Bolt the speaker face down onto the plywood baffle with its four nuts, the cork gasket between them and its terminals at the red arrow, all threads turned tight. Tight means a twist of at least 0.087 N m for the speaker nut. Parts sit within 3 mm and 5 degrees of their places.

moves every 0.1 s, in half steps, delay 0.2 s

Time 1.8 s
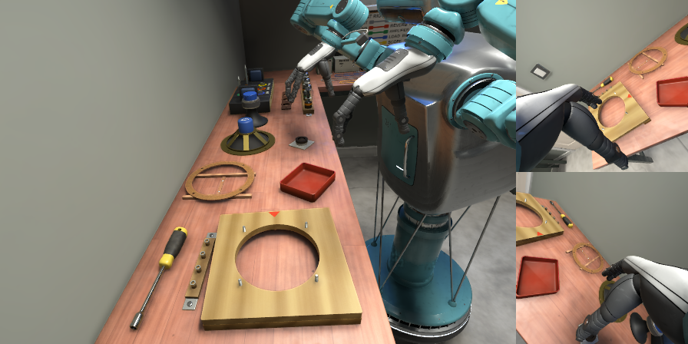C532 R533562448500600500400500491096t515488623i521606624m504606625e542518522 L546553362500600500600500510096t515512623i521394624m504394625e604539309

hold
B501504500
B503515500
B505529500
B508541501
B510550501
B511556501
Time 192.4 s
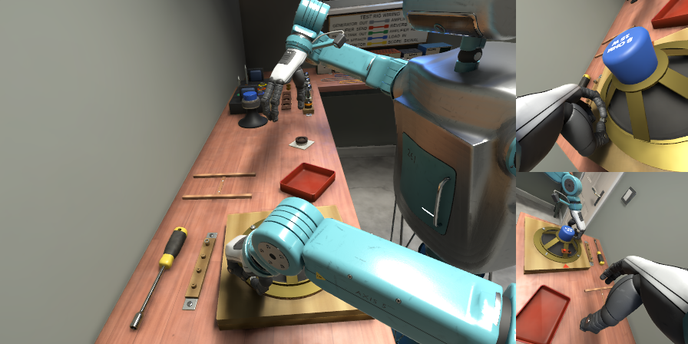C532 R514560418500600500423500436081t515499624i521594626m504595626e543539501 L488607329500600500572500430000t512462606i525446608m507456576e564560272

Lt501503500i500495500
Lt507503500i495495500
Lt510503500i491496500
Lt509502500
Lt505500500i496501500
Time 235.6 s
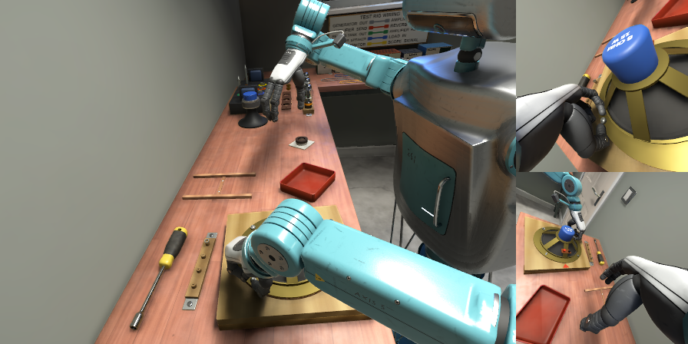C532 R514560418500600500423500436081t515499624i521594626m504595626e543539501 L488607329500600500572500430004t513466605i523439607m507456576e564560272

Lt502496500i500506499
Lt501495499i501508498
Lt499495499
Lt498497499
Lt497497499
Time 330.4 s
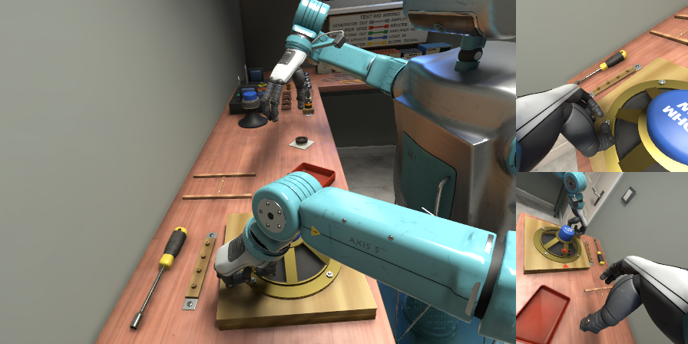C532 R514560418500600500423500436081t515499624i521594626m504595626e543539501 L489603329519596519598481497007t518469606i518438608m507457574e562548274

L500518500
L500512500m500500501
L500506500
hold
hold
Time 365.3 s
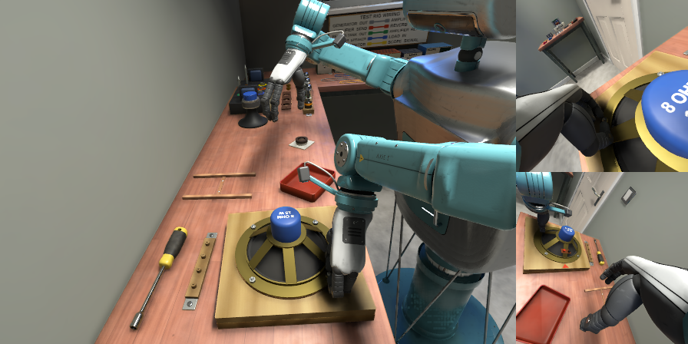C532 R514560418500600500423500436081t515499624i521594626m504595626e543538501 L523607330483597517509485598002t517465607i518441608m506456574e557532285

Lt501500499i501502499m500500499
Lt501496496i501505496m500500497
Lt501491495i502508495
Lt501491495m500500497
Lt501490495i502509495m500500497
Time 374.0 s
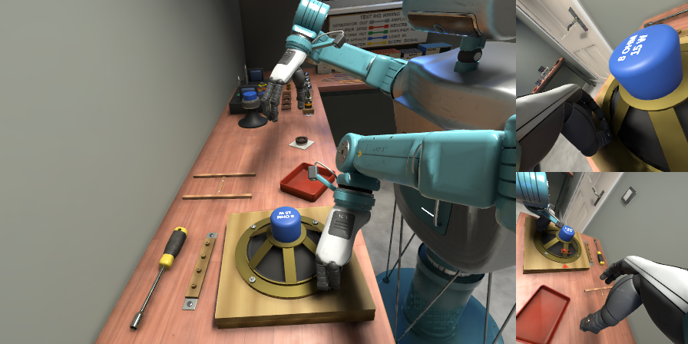C532 R514560418500600500423500436081t515499624i521594626m504595626e543538501 L523607329500600500548500588000t518464606i519444608m507456567e554530289

L500500502500502500500
Lt501485491i503517488m500500498
hold
Lt502484490i504518487
hold
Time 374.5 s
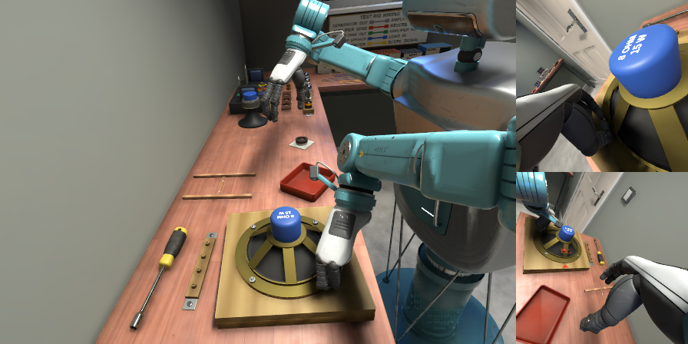C532 R514560417500600500423500436081t515499624i521594626m504595626e543538501 L523607329500600500549500587000t518464606i519444608m507456565e555530289

hold
Lt502482489i505519485m500499499
hold
hold
Lt502481488i505521484
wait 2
L500500500500508500500
L500500500500514500500
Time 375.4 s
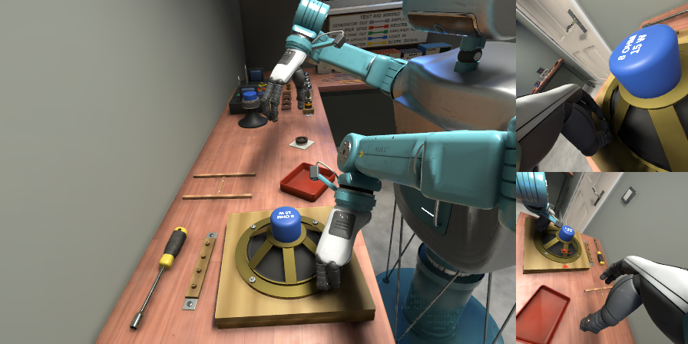C532 R514560417500600500423500436081t515499624i521594626m504595626e543538501 L523607329500600500549500587000t518464606i519444608m507455564e555530289

L500500500500516500500
L500500500500518500500
L500500500500518500500
L500500500500516500500
L500500502500516500500
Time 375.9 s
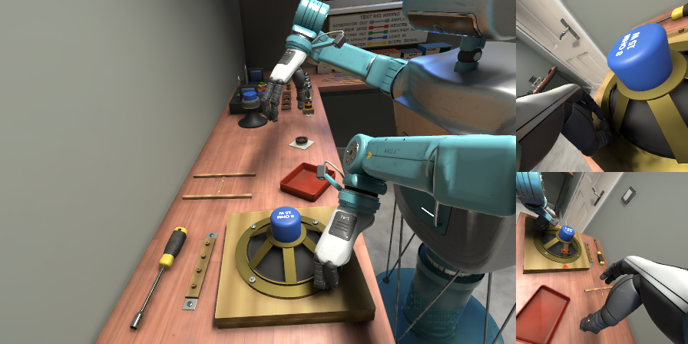C532 R514560418500600500423500436081t515499624i521594626m504595626e543538501 L523607329500600500560500580000t518464606i518444608m507455564e556530286

L500500502500516500500
L500500500500516500500
L500500500500516500500
L500500500500516500500
L500500502500516500500
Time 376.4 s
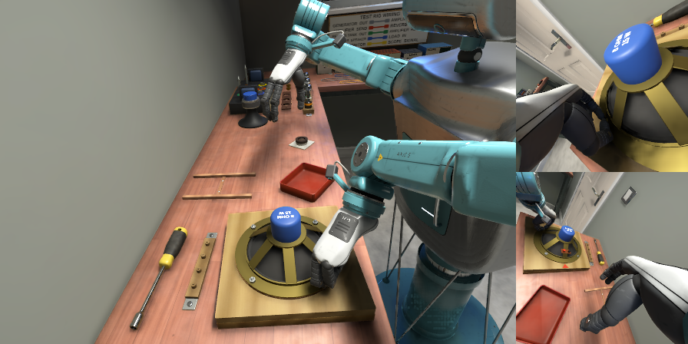C532 R514560418500600500423500436081t515499624i521594626m504595626e543538501 L523607329500600500570500571000t519464606i518444608m507455564e559530283

L500500502500516500500e511494491
L500500502500516500500
L500500500500514500500
L500500502500514500500
L500500502500514500500
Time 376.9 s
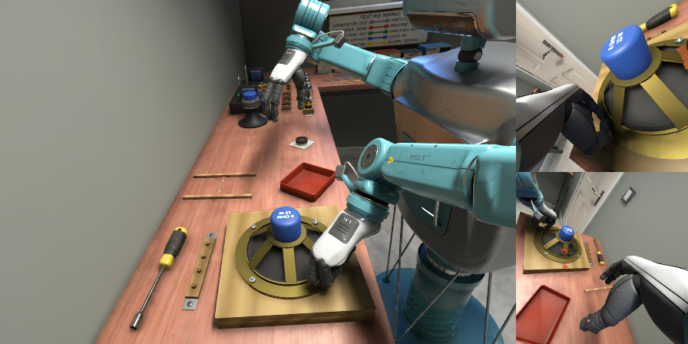C532 R514560417500600500423500436081t515499624i521594626m504595626e543538501 L523607329500600500579500561000t519464606i518444608m507455564e562530281

L500500502500514500500
L500500502500514500500
L500500502500512500500
L500500502500512500500
L500500502500512500500e511512483
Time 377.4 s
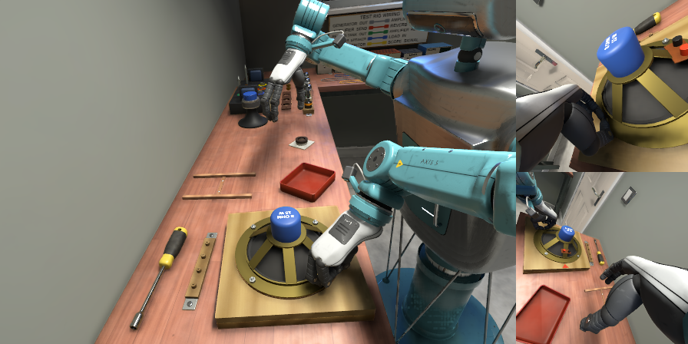C532 R514560417500600500423500436081t515499624i521594626m504595626e543538501 L523607329500600500586500552000t519464606i518444608m507455564e565531278

L500500502502512500500i505521483m500500499
L500500502502510500500e509518487
L500500502500508500500
L500500502500508500500
hold
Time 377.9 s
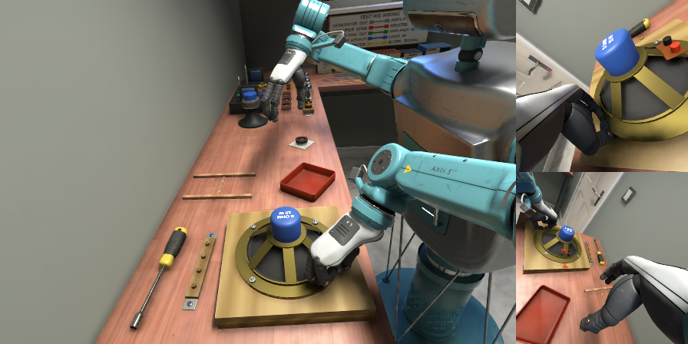C532 R514560417500600500423500436081t515499624i521594626m504595626e543538501 L523607329500600500590500544000t519464606i518444609m507455563e567534274

hold
Lt500485491i504517487
Lt500495497i502507496
Lt500501500i500499500
L500500502t500502500
Lt500503500i499498500
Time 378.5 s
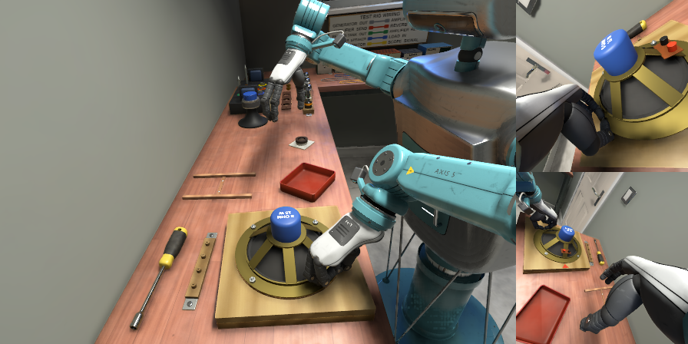C532 R514560417500600500423500436081t515499624i521594626m504595626e543538501 L523607329500600500591500541000t520464606i519444609m507455563e568535273

Lt500503500i499497500
Lt500503500i499496500
Lt500501500m500500501
Lt499500500i500498499m500501505
Lm500501507
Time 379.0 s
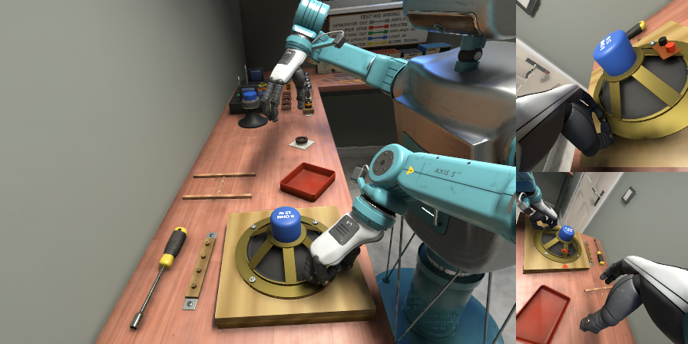C532 R514560418500600500423500436081t515499624i521594626m504595626e543538501 L523607329500600500591500541005t519468606i518439609m507455563e568535274

Lm499501507
L500490500t499506502i500495500m499500505
L500474500t498511501i498490500m500500504
L506448498t498515502i498485500m500500502
L514422495t498511502i498487501m500500502
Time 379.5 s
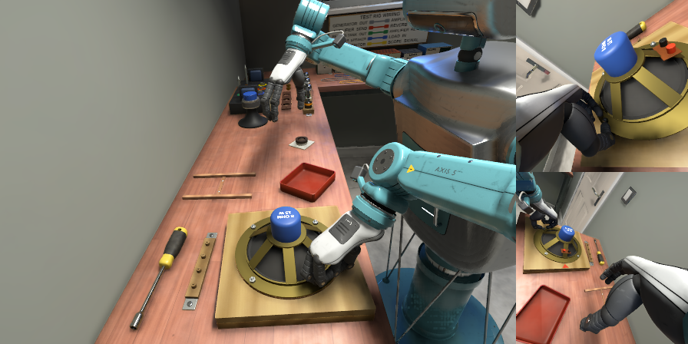C532 R514560418500600500423500436081t515499624i521594626m504595626e543538501 L523606329500600500591500541010t518471607i518435608m506456572e568534273

L523410490t499508501
L533410487t499504500
L535424487
L527446490
L516468495e514502493
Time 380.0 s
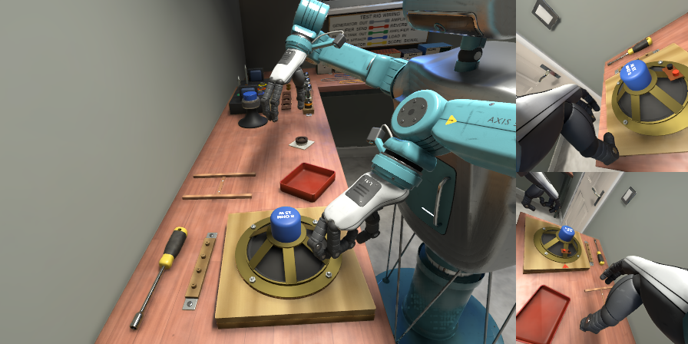C532 R514560418500600500423500436081t515499624i521594626m504595626e543538501 L528585327499600500591500541032t516485609i516420609m506456574e578529270

hold
hold
hold
L500500500
hold
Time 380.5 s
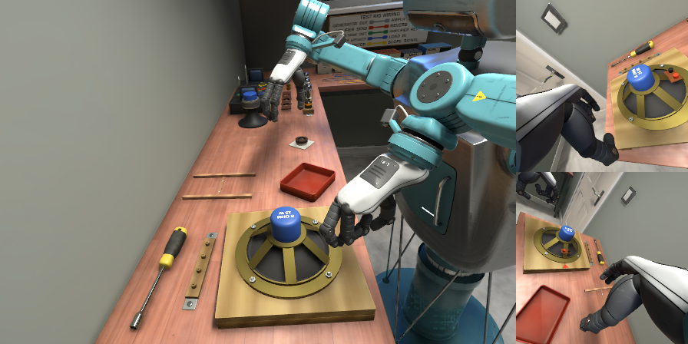C532 R514560418500600500423500436081t515499624i521594626m504595626e543538501 L531579326500600500591500541032t516485608i516420609m506456574e582528268

hold
hold
hold
hold
hold
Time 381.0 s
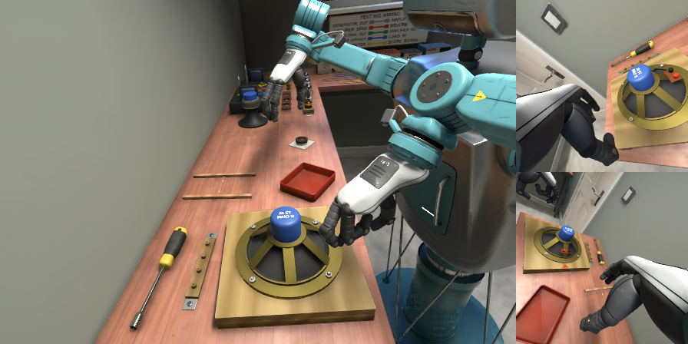C532 R514560418500600500423500436081t515499624i521594626m504595626e543538501 L531579326500600500591500541032t516485608i516420609m506456574e582528268

done
